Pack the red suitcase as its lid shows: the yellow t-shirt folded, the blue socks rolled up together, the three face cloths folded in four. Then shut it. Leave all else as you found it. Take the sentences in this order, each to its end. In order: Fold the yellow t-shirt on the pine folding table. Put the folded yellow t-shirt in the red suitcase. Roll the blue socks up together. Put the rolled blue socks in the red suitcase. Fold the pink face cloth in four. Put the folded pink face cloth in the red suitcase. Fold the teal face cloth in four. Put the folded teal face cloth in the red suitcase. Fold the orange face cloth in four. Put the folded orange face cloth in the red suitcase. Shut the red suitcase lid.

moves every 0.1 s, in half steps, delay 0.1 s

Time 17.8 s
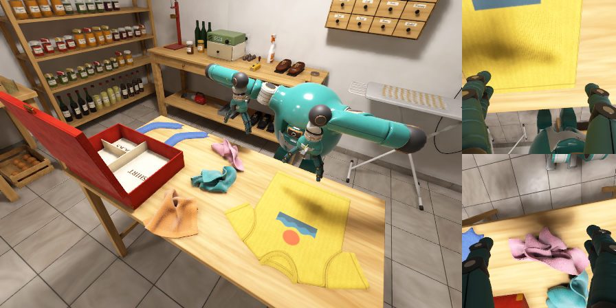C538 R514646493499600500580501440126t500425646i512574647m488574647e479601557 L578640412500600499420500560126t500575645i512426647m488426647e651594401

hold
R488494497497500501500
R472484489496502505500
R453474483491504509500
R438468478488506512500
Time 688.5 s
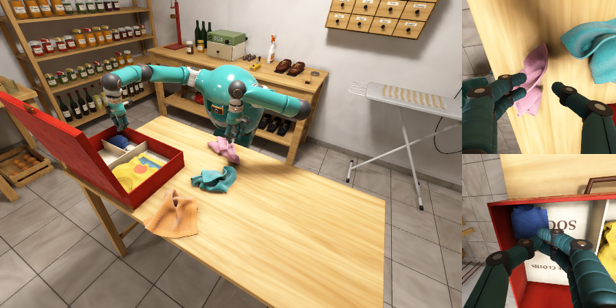C538 R373645474486599508586516451000t500497644i512505646m488505646e386602542 L511641458500600500437500423035t500527645i512475647m488474647e581607468

R515486500497500492500t500501500
R515484500497500492500
R513486500496500494500
R509492500497500496500
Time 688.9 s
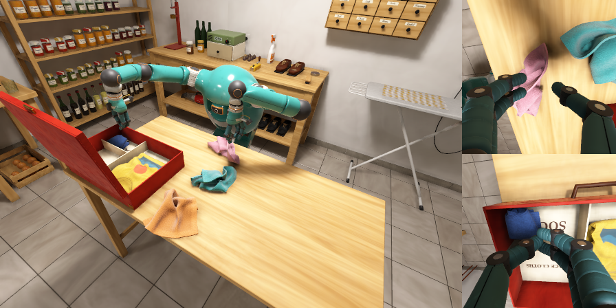C538 R376642474491599505586511451000t500497645i512505646m488505646e386601543 L511641458500600500437500423035t500527645i512475647m488474647e581607468

R505498498499500497500
Ri500499499
R500500500
Ri500499500
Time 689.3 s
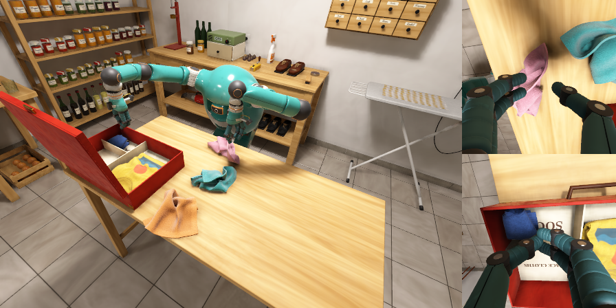C538 R377642474492600505587509451000t500497645i512505646m488505646e386601543 L511641458500600500437500423035t500527645i512475647m488474647e581607468

hold
B498503500
B496508500
B493515500
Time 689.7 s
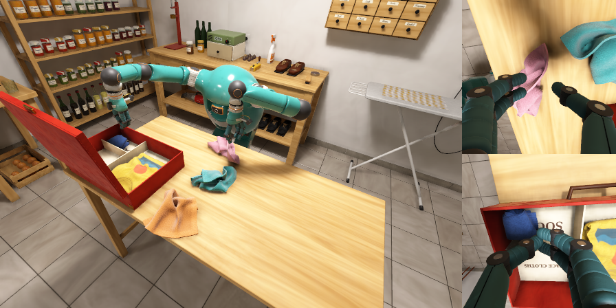C538 R377642474492600505587509451000t500497645i512505646m488505646e386601543 L511641458500600500437500423035t500527645i512475647m488474647e581607468

B490521500
B487526500
B485529500
B483532500
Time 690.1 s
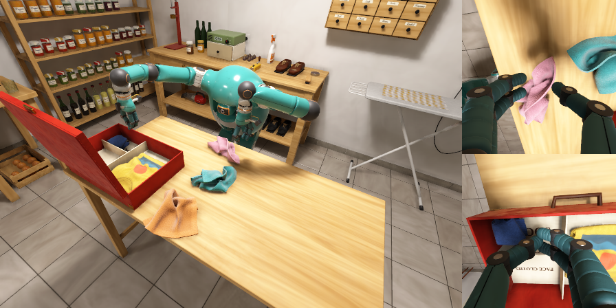C538 R388642473492600505587509451000t500497645i512505646m488505646e395601543 L522641458500600500437500423035t500527645i512475647m488474647e590607468

B482535500
B482536499
B483535499
B483534500
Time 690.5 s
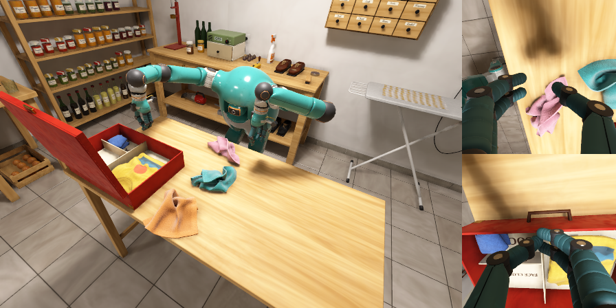C538 R405642473492600505586509451000t500497645i512505646m488505646e412601542 L539641457500600500436500423035t500527645i512475647m488474647e607607467

B484532500
B486529500
B488525500
B490519500
